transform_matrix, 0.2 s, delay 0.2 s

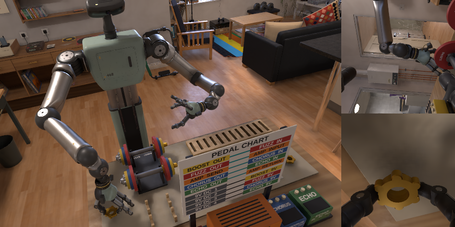R 669 -208 61, 20 -4 -98, 29 96 2, 40, tips 0 -30 145, 23 89 139, 0 28 146, -23 90 140. L 437 187 290, 19 -98 4, 2 -4 -100, 100, tips 0 60 145, 23 -102 129, 0 -58 146, -23 -102 129. Base. Camera 1318 -82 980, -78 22 -59, 33 94 -8
right matrix: -0.936 0.292 0.196 0.669 0.291 0.956 -0.038 -0.208 -0.198 0.021 -0.980 0.061; gripper: 0.040; thumb: 0.000 -0.030 0.145; index: 0.023 0.089 0.139; middle: 0.000 0.028 0.146; ring: -0.023 0.090 0.140
left matrix: -0.982 0.019 0.190 0.437 -0.190 -0.041 -0.981 0.187 -0.011 -0.999 0.044 0.290; gripper: 0.100; thumb: 0.000 0.060 0.145; index: 0.023 -0.102 0.129; middle: 0.000 -0.058 0.146; ring: -0.023 -0.102 0.129
base: 0.000 0.000 0.000

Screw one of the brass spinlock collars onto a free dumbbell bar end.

right matrix: -0.940 0.266 0.213 0.640 0.292 0.951 0.102 -0.204 -0.175 0.158 -0.972 0.115; gripper: 0.025; thumb: 0.000 -0.015 0.141; index: 0.023 0.078 0.145; middle: 0.000 0.005 0.139; ring: -0.023 0.085 0.142
left matrix: -0.982 0.019 0.190 0.437 -0.191 -0.041 -0.981 0.188 -0.011 -0.999 0.044 0.290
